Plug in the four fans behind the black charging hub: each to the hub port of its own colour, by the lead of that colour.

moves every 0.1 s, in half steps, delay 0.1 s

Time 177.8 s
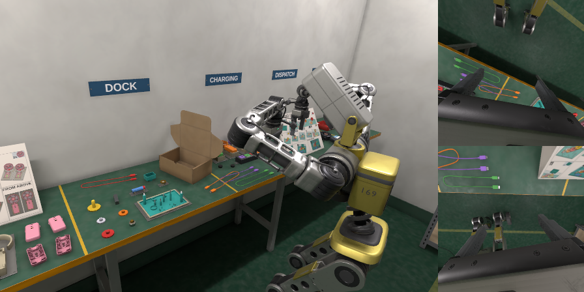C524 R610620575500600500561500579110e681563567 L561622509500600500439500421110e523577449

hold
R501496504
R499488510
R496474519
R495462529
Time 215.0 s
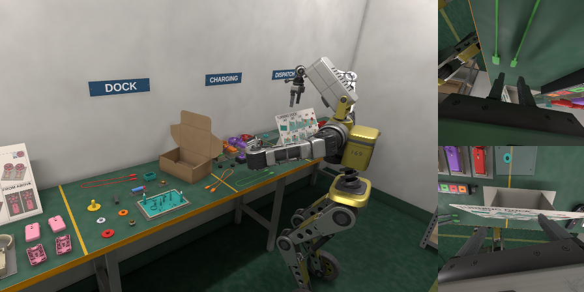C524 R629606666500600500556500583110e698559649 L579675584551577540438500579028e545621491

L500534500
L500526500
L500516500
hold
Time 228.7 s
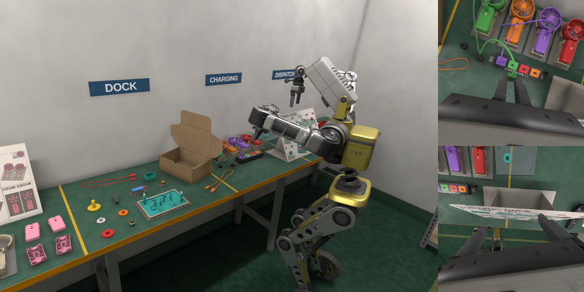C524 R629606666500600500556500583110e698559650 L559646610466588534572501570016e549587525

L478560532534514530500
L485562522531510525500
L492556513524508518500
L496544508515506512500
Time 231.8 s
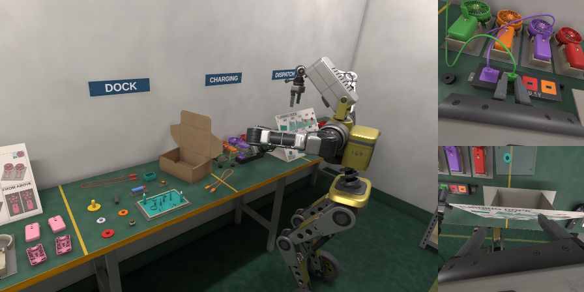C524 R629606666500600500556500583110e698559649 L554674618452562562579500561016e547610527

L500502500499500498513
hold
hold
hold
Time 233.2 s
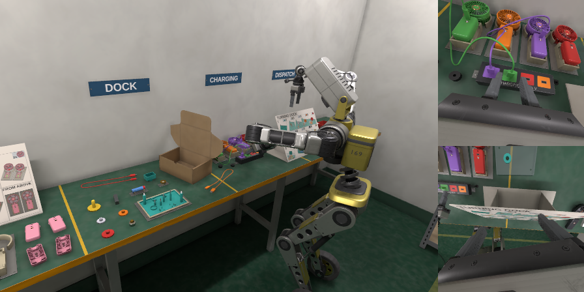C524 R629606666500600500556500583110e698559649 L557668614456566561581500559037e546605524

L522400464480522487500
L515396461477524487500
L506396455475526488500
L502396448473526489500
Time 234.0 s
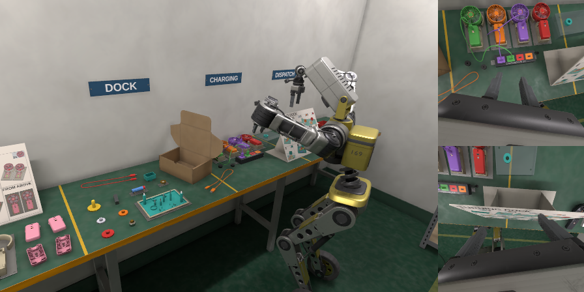C524 R629606666500600500556500583110e698559649 L560627594487589544596500527037e549576499

L462434410471528495500
L454444406469528497500
L448460400467528498500e510494467
L442476397468528499500e508498468
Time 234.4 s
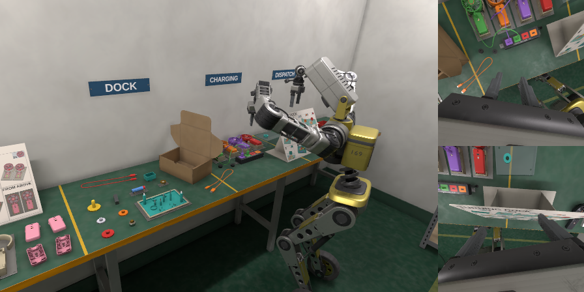C524 R629606666500600500556500583110e698559649 L553612575498596526600500507037e551575490

L435494394468528502500e503508469
L432510397466528503500e500514471
L429528403467530505500e500516474
L428546409468530507500e504510473
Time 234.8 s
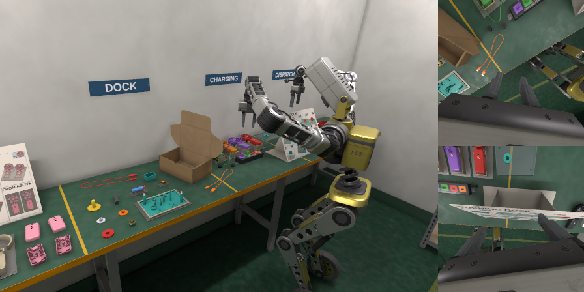C524 R629606666500600500556500583110e698559650 L540609553500600504599500485037e552576483

L429562418469528508500e503514476
L433572427469528511500e498522482
L437584441470528513500e493526490
L440592453473528513500
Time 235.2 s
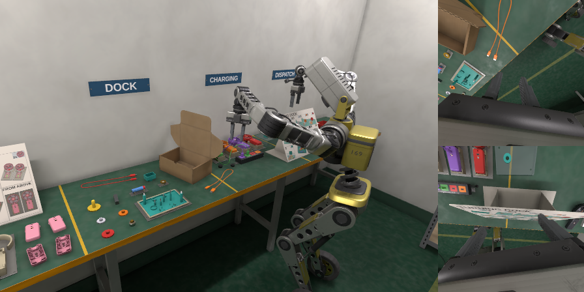C524 R629606666500600500556500583110e698559650 L525622535493598482593500464037e552580478

L445598464473528513500
L452604474474526515500
L457606485477526515500
L461606495479526516500
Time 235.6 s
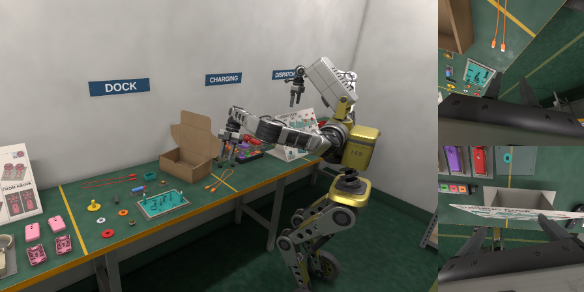C524 R629606666500600500556500583110e698559650 L513643527479591466584499446037e550586478

L465600502482524517500
L469590501484522515500
L476570499489516512500
L482550498494510509500
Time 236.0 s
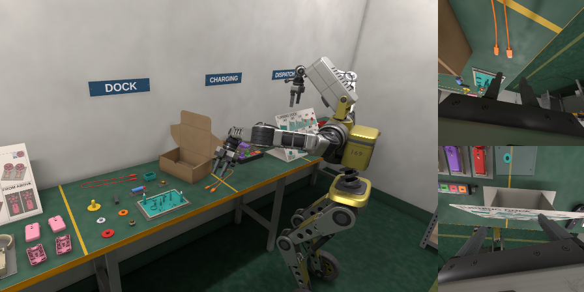C524 R629606666500600500556500583110e698559650 L506664526462582458573499431037e546594485

L488528496498506504500
L494512494
hold
hold
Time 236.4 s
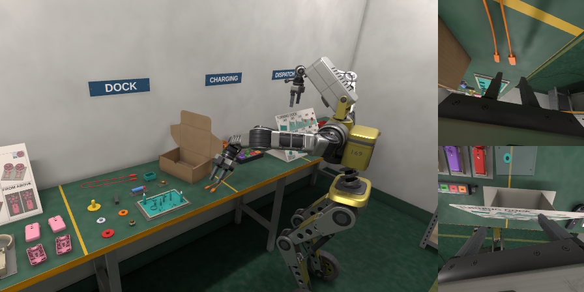C524 R629606666500600500556500583110e698559649 L503672526456580458569500428037e545597486

L500500500
hold
L500502500500500500494
L500508500
L498516501
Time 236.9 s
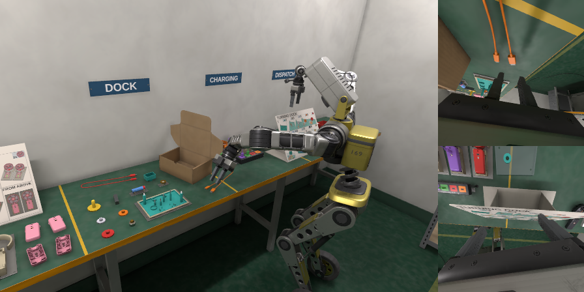C524 R629606666500600500556500583110e698559649 L503672525456580458569500428031e545597486

L497528502
L497538502
L497540502501500502500e497524507
L498536501e497534502
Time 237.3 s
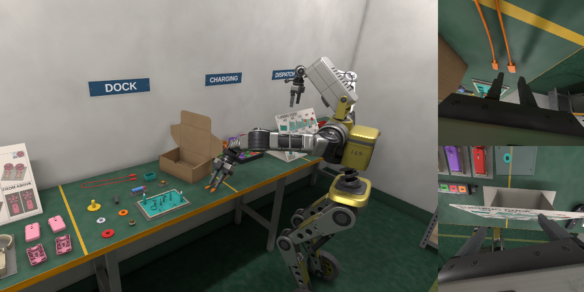C524 R629606666500600500556500583110e698559649 L502679526457580458569500428031e545600488

L500526500
L499516498
hold
L501502502
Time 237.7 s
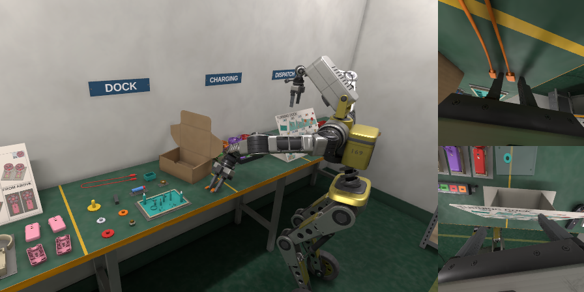C524 R629606666500600500556500583110e699558650 L502684526456579458569500428031e544605489

L501500502500500500469
hold
hold
hold
hold
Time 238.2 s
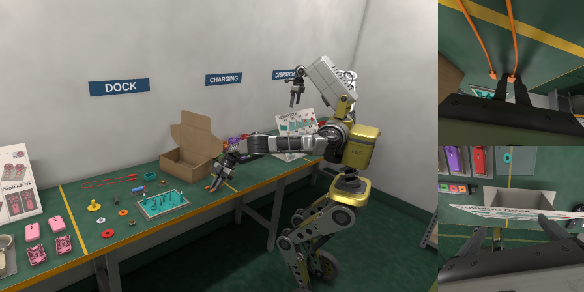C524 R629606666500600500556500583110e699558650 L502684526456579458569500428016e544605489

hold
L503492498502500499500
L507480496503498498500
L514458496506494494500
L524438496509488492500
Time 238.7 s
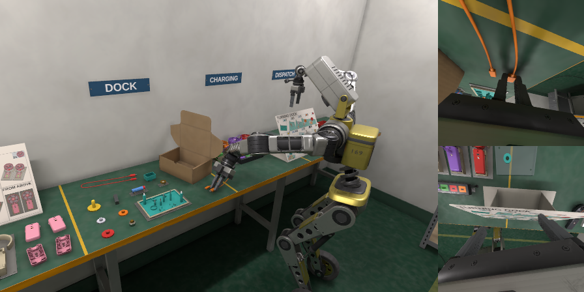C524 R629606666500600500556500583110e699558650 L503682525457580459570501428016e545604487

L534418501512482490500
L546406508514478486500
L555402519518476483500
L560404530521476484500
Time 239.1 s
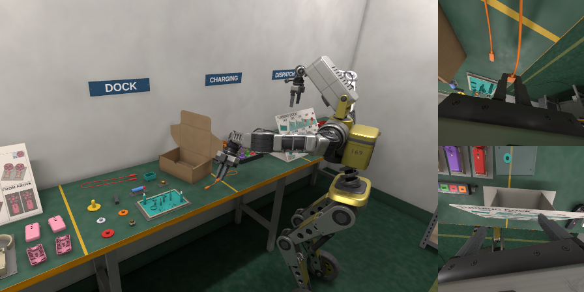C524 R629606666500600500556500583110e699558650 L510665526468587462578501437016e547597480

L564408539523476485500
L567412547523474485500e505466504
L570418555522474486500e503464512
L571422561523474487500e502466518
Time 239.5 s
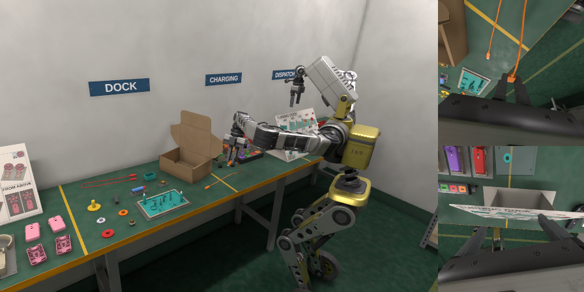C524 R629606666500600500556500583110e699558650 L523645534484595473588501452016e549591478

L574426564524476489500
L575430570527476490500
L574436576528474491500
L573442579526474492500
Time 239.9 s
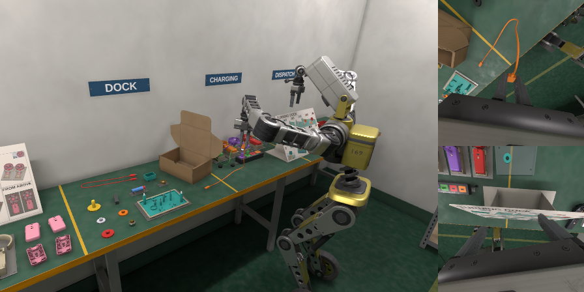C524 R629606666500600500556500583110e699558650 L539629547496599489595501469016e549584482

L573446581526474492500
L573450586527476494500e505466537
L573458588527476497500e507464543
L571464592528474498500e508466548
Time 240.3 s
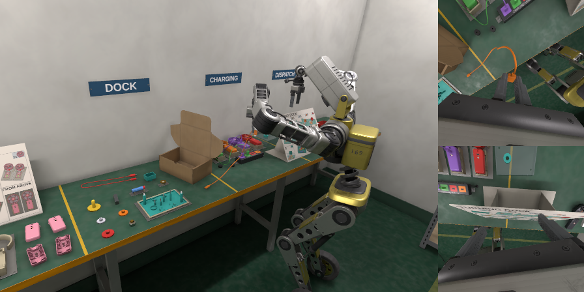C524 R629606666500600500556500583110e699559650 L555617565501600508599500488016e549578490

L569474598529474500500
L568482599529474500500
L563494602527476501500
L557506604527476504500
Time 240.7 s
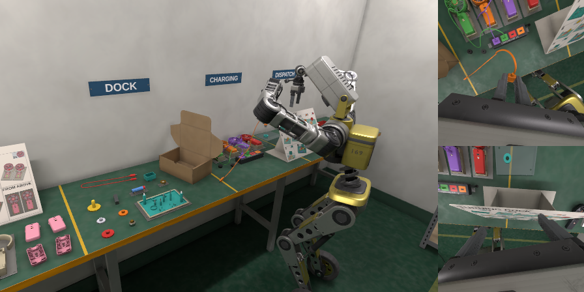C524 R629606666500600500556500583110e699558650 L571611586498596528600500507016e551571502

L548522602528474506500e521478572
L539538599528474506500e524484573
L526558593526476507500
L511574586527476508500
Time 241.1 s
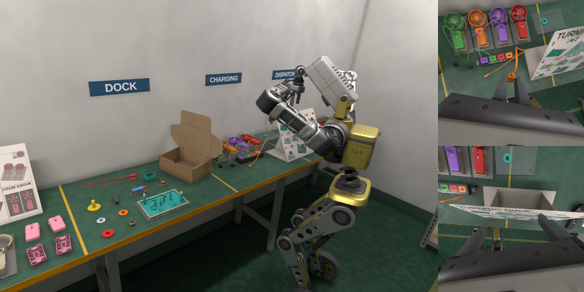C524 R629606666500600500556500583110e699558650 L582615607488589545597500526016e556566519

L497588572525476510500
L485596558524476511500
L475604545525476512500
L467606536523476513500
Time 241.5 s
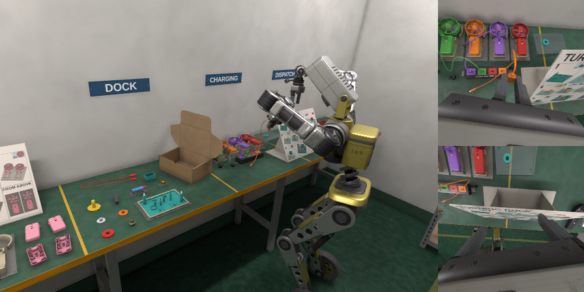C524 R629606666500600500556500583110e699558650 L583633623474578556590500543016e559571534

L463602524522478515500
L463592517519480514500e501570542
L470576513514484510500e506556534
L478556510509488506500
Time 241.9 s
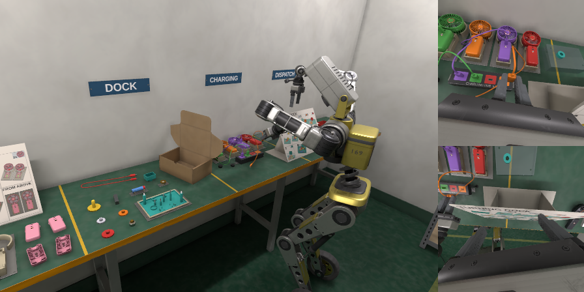C524 R629606666500600500556500583110e699559650 L576654630457566562582500557016e559585545

L486536504505494504500
L492522503
L497512502
hold
